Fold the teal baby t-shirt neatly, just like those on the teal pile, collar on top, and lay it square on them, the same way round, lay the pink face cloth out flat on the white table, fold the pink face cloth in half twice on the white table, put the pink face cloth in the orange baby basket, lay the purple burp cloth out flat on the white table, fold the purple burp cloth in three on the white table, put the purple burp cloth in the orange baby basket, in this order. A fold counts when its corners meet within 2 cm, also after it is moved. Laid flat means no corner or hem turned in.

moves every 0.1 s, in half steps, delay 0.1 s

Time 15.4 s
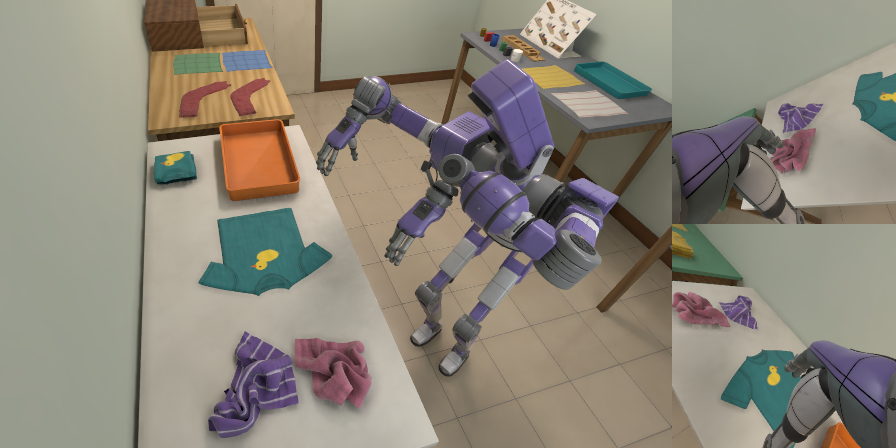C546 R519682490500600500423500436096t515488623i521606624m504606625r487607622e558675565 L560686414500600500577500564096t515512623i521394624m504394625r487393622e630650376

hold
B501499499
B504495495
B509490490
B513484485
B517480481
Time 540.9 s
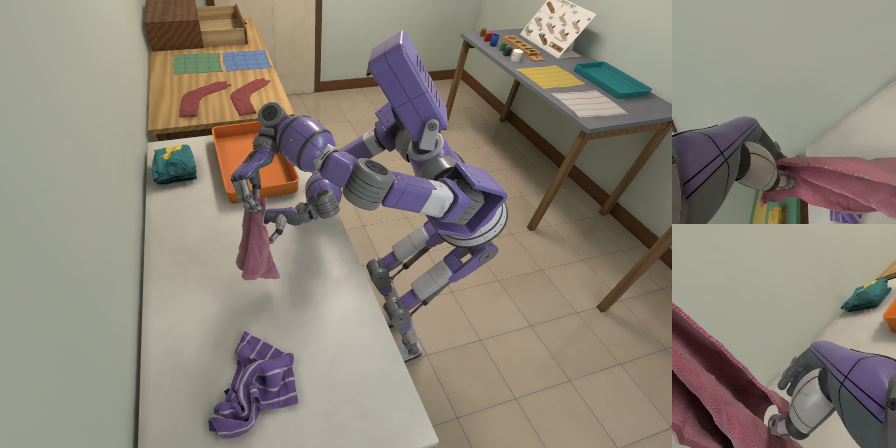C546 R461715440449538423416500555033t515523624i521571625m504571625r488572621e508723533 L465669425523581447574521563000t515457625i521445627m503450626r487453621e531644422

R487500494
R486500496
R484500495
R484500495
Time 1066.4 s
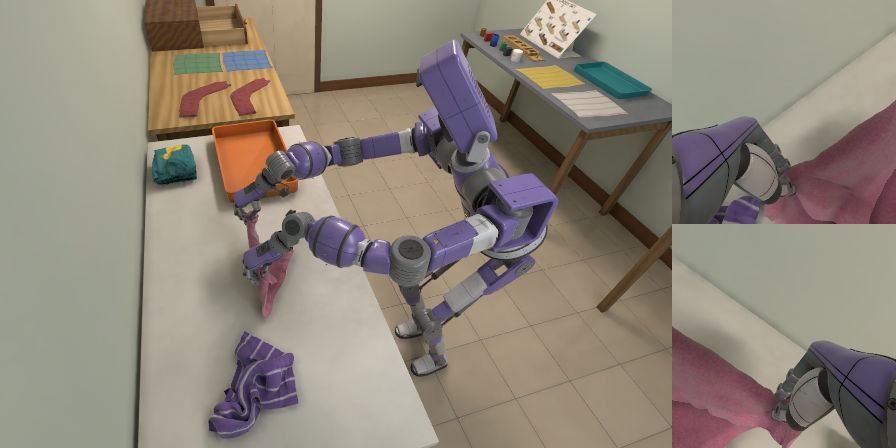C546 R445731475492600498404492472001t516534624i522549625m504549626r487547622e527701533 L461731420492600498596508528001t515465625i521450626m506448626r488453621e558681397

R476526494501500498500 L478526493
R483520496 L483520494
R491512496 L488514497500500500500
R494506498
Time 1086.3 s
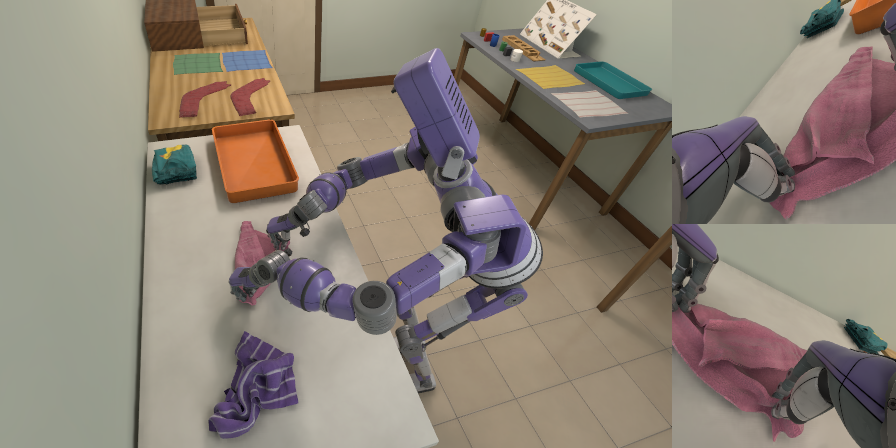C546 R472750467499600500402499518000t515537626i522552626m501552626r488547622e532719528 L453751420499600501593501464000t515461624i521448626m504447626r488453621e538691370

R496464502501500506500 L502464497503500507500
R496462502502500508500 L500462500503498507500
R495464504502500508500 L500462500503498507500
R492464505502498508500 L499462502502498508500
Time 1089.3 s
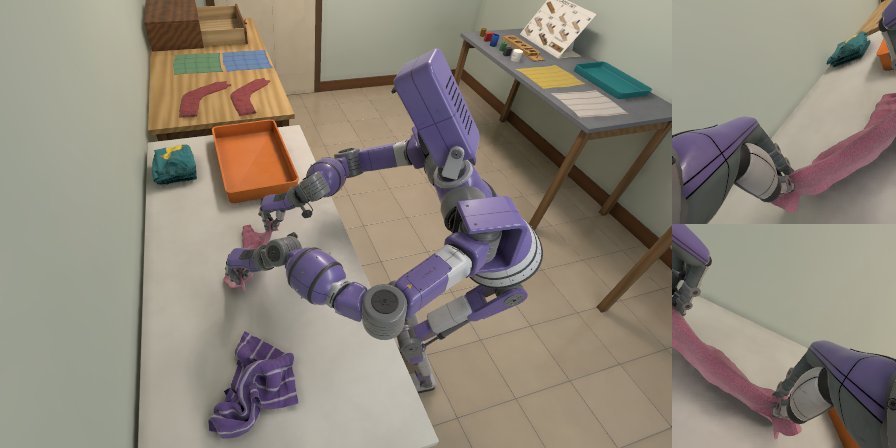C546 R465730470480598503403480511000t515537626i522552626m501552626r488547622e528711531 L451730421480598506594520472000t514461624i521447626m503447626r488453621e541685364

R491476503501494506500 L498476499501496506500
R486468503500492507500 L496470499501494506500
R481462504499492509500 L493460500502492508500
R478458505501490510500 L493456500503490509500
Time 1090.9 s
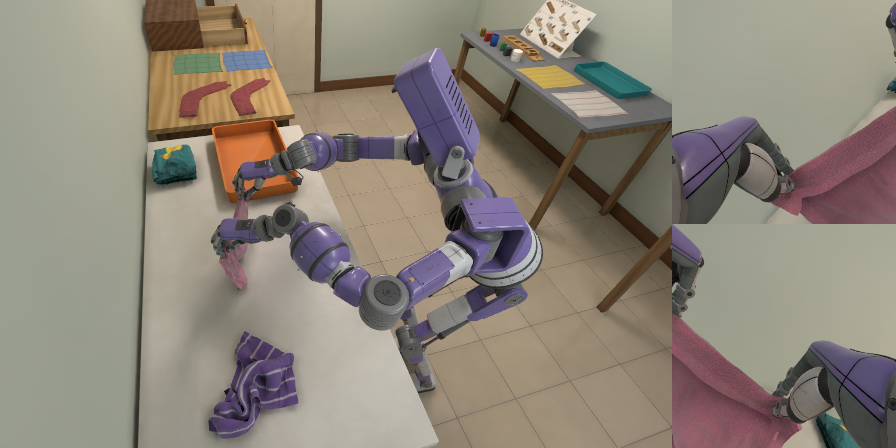C546 R446700472457590495411456490000t515538625i522553627m501552626r488547622e525699536 L443700421457590502590544496000t514461624i521447626m503447626r488453621e540677365

R467464503499494509500 L486464500499488509500
R466466504499494509500 L484466502501490510500
R469468504499494509500 L484470502499492509500
R473474504499496509500 L487474501500492507500
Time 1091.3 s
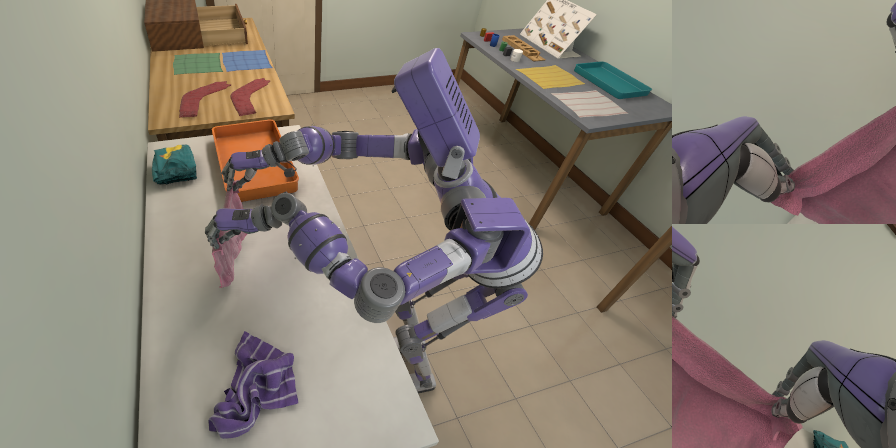C546 R439692473451587492414451487000t515538625i522553627m501552626r488547622e524695535 L440692421451587499587549502000t514461624i521447626m503446626r488453621e537676369

R479480503498498506500 L492480502499494504500
R484486502499498504500 L494486501499494504500
L496492499
R497498501
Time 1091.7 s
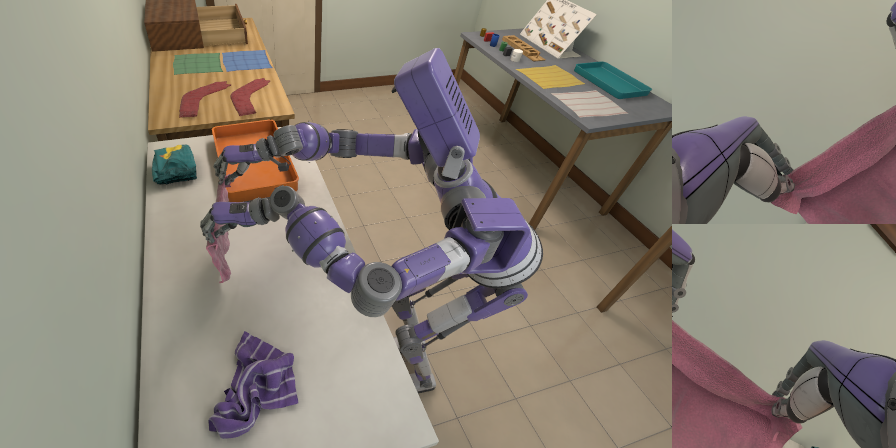C546 R434688473448585490417447485000t516538625i522553627m501552626r488547622e523693534 L438688421447585496585553506000t514461624i521447626m503446626r488453621e536674371

hold
hold
hold
hold
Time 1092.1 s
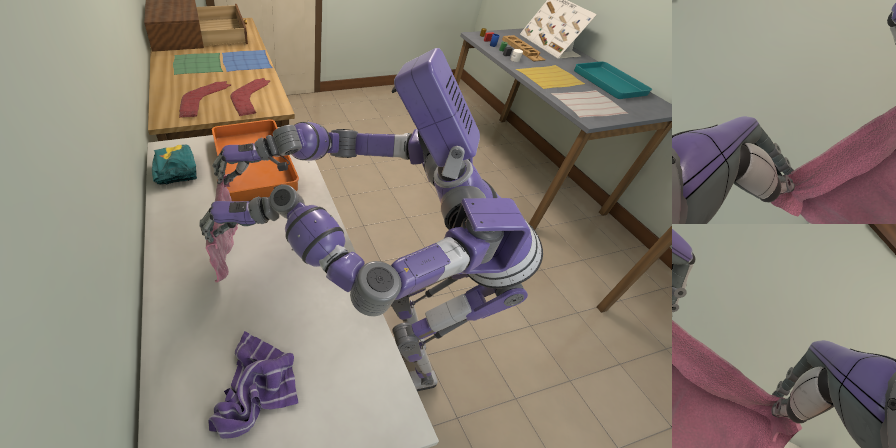C546 R433687473448585490417447485000t516538625i522553627m501552626r488547622e523693534 L437687421447585496584553507000t514461624i521447626m503446626r488453621e536674371

hold
hold
B499497502
B496492506
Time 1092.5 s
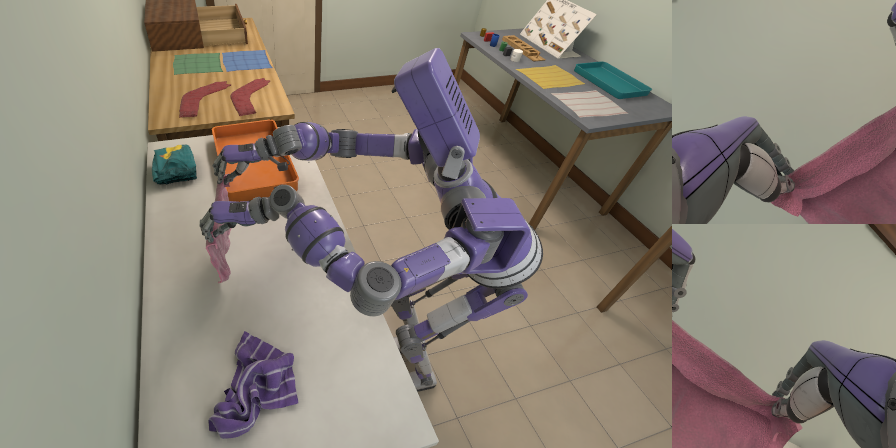C546 R433687473447585490417447485000t516538625i522553627m501552626r488547622e523693534 L437688421447585496584553507000t514461624i521447626m503446626r488453621e536674371

B493485510
B491479514
B489474517
B488470520
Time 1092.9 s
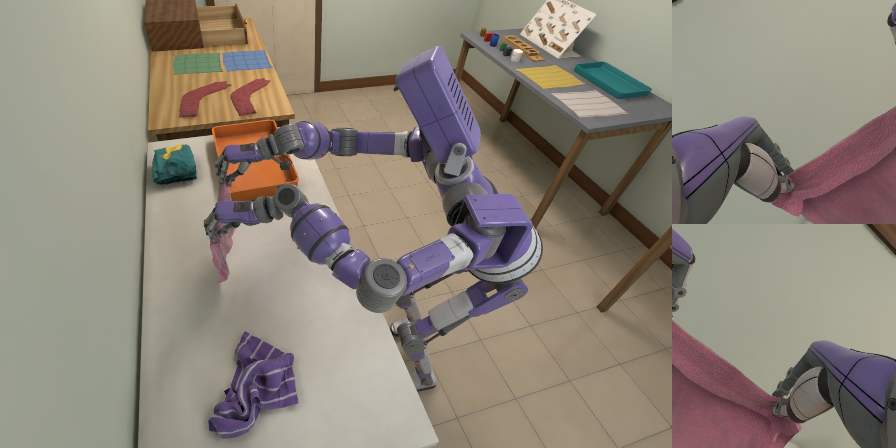C546 R435687474448585489417447483000t516538625i522553627m501552626r488547622e523693537 L440688422447585495584553509000t514461624i521447626m503446626r488453621e540674375

B486466523
B486464524
B485463525
B485464524
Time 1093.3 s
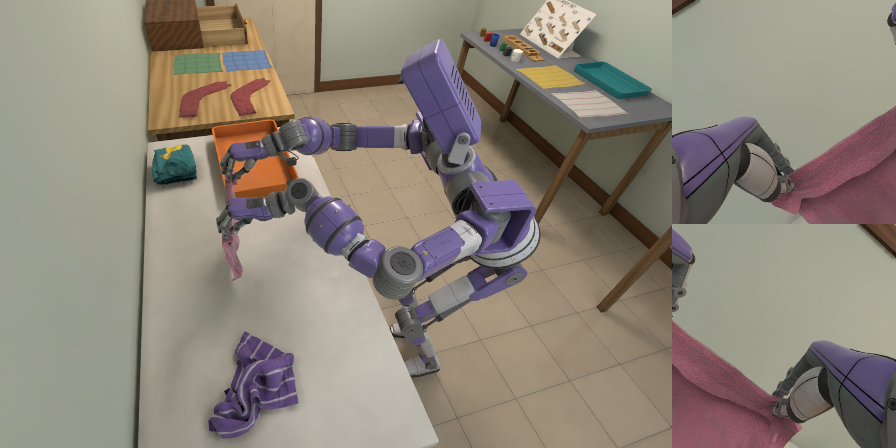C546 R439687476449585486419447477000t516538625i522553627m501552626r488547622e522693545 L448688425448585491583553514000t514461624i521448626m503446626r488453621e550674384

B486465524
B487468522
B488472519
B490476516
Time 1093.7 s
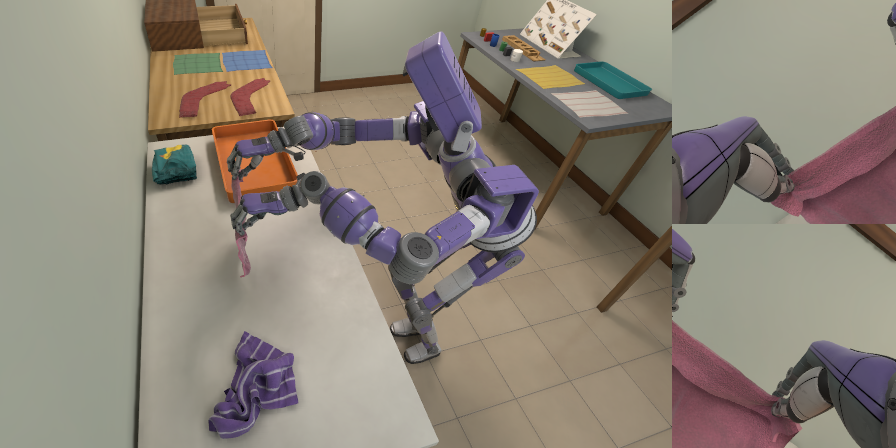C546 R443687479450585482420447472000t516538625i522554627m501552626r488547622e521693553 L455687429448585487582553520000t514461624i521448626m503446626r488453621e560674395

B492481513
B495487509
hold
hold
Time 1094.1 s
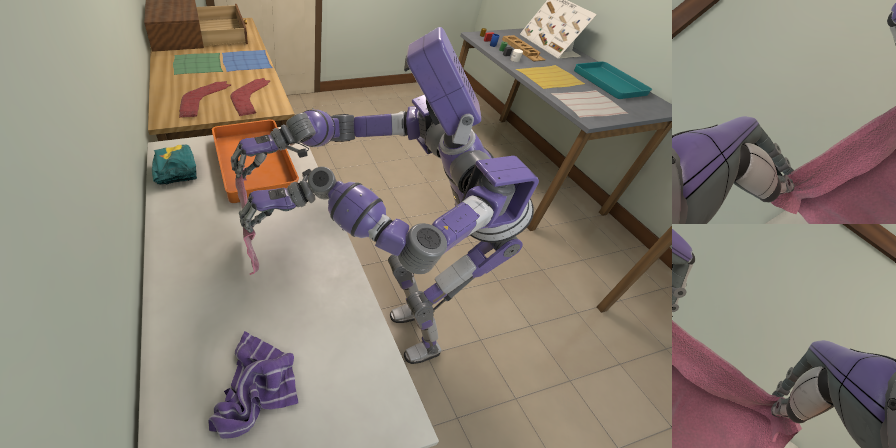C546 R445687481450585480421447469000t516538625i522554627m501552626r488547622e521693558 L459687431449585485581553523000t514461624i521448626m503446626r488453621e566674401

hold
R500500500
hold
hold
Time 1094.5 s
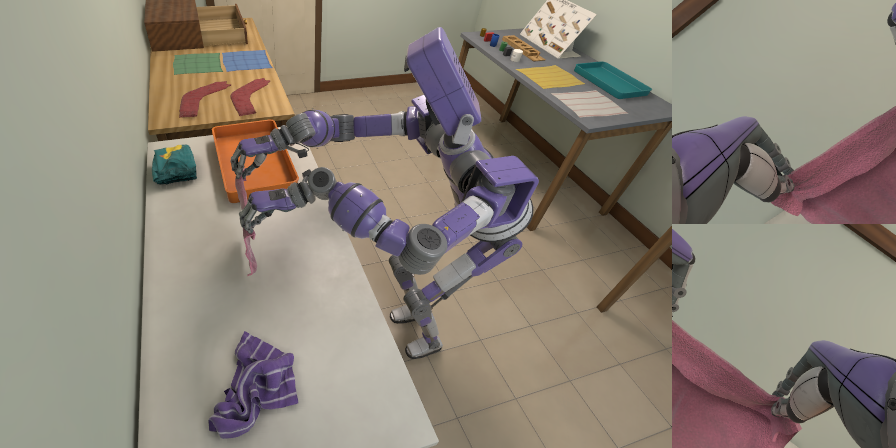C546 R445687481450585480421447469000t516538625i522554627m501552626r488547622e521693558 L459688430449585486581553523000t514461624i521448626m503446626r488453621e566674401

hold
hold
R500500500
hold
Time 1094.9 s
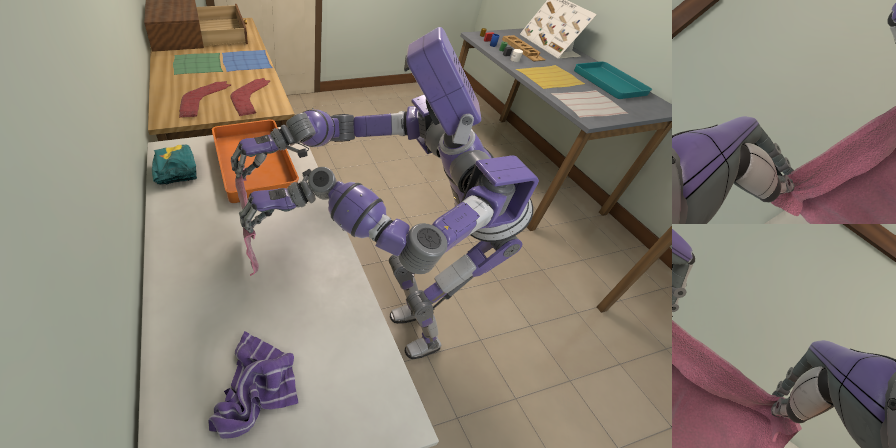C546 R445687481450585480421447469000t516538625i522554627m501552626r488547622e521693558 L459688431449585485581553523000t514461624i521448626m503446626r488453621e566674401

L500500500
hold
hold
hold
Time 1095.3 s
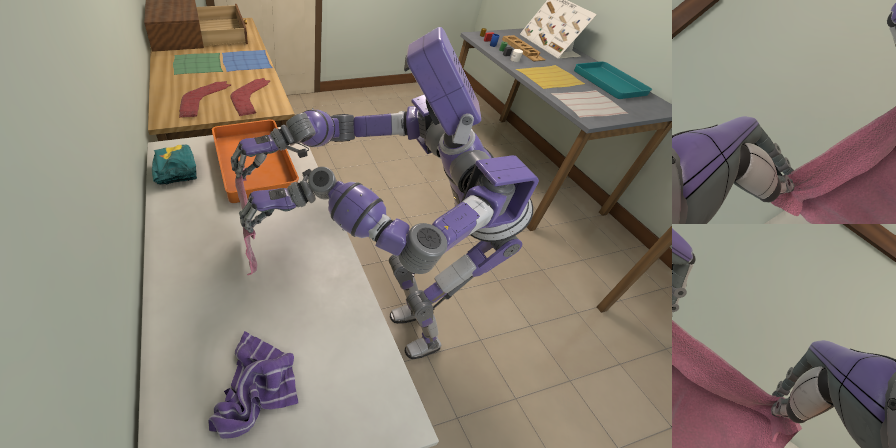C546 R445687481450585480421447469000t516538625i522554627m501552626r488547622e521693558 L459688431449585485581553523000t514461624i521448626m503446626r488453621e566674401

hold
hold
hold
hold
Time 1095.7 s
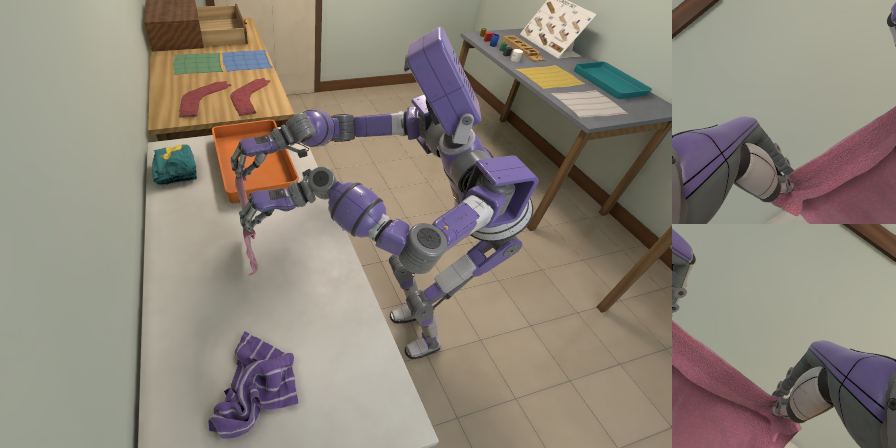C546 R445687481450585480421447469000t516538625i522554627m501552626r488547622e521693558 L459688431449585485581553523000t514461624i521448626m503446626r488453621e566674401

hold
hold
hold
hold
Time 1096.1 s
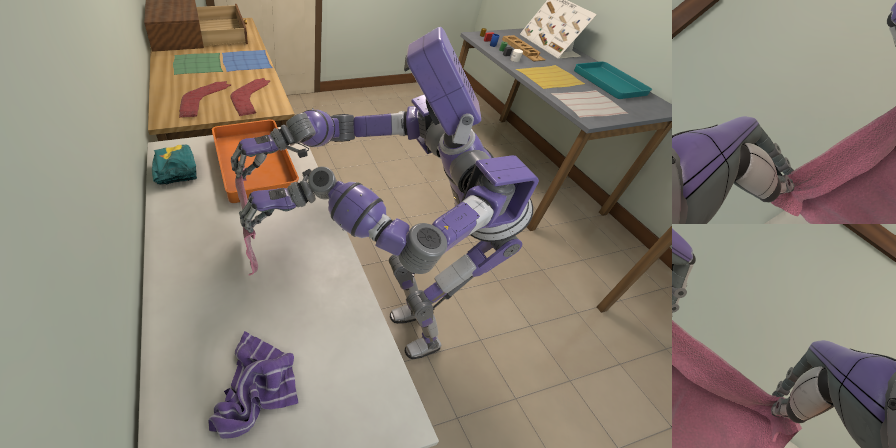C546 R445687481450585480421447469000t516538625i522554627m501552626r488547622e521693558 L459688431449585485581553523000t514461624i521448626m503446626r488453621e566674401

hold
hold
hold
hold
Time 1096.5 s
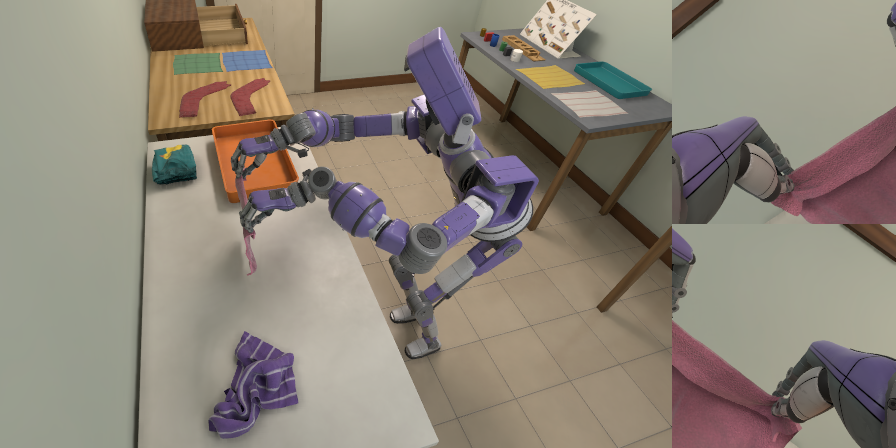C546 R445687481450585480421447469000t516538625i522554627m501552626r488547622e521693558 L459688431449585485581553523000t514461624i521448626m503446626r488453621e566674401

hold
hold
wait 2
R494500498 L495500497
R488502497499500502500 L489502495499500502500
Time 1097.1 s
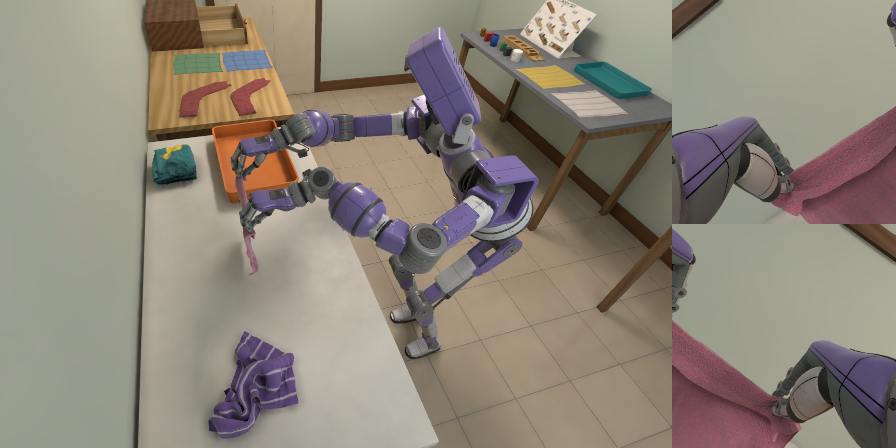C546 R445687481450585480421447469000t516538625i522554627m501552626r488547622e521693558 L459688431449585485581553523000t514461624i521448626m503446626r488453621e566674401

R480502494498500503500 L481502492499500504500
R475504491499500504500 L475504491499498504500
R467504488499500504500 L469502489499498504500
R463504488498500506500 L467504488497500505500
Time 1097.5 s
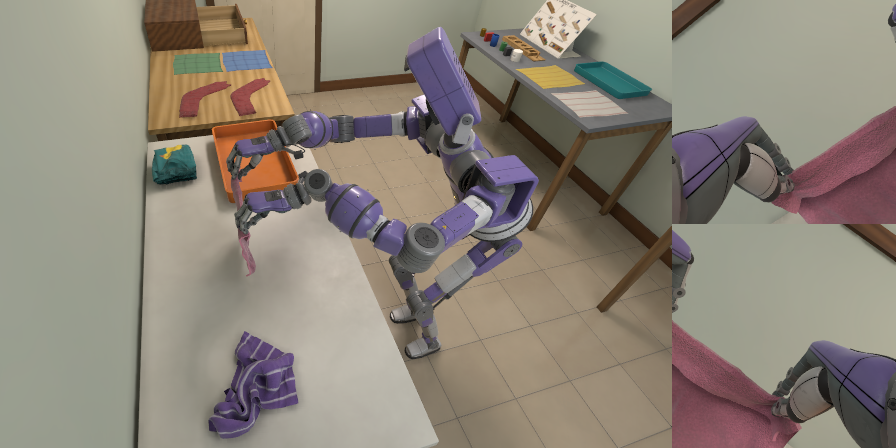C546 R441688479449584479422445469000t516538625i522554627m501552626r488547622e520693556 L456688429447584485580555523000t514461624i521448626m503446626r488453621e564675403

R465502487 L467504488497500505500
R470502490499502504500 L470504490499498504500
R477502492498502503500 L478502493499498504500
R484502495498500503500 L484502495
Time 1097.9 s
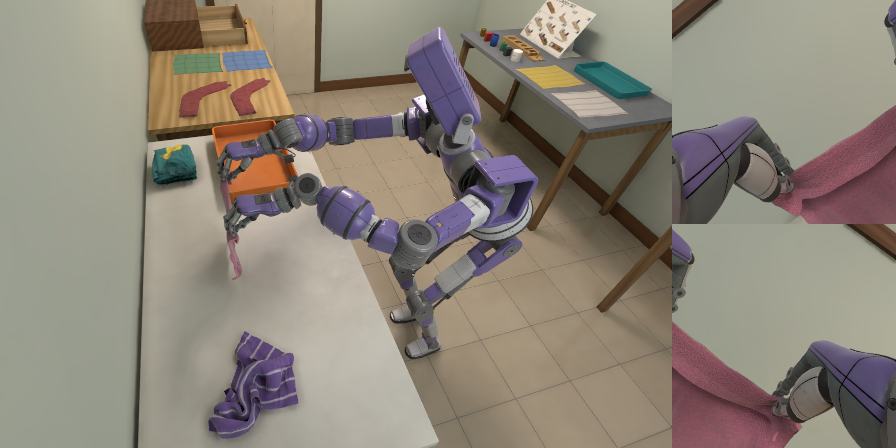C546 R434688477447582479424443470000t516538625i522554627m501552626r488547622e520692551 L449689427445582484578557523000t514461624i521448626m503446626r488453621e561676406

R492500497
hold
hold
hold
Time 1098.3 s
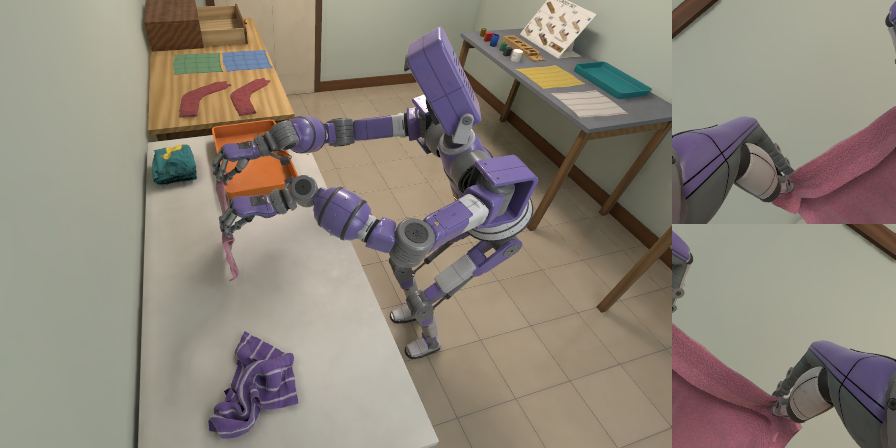C546 R432689476446581478425441470000t516538625i522554627m501552626r488547622e520692549 L447689427444581483578559523000t514461624i521448626m503446626r488453621e560677407

hold
hold
hold
hold
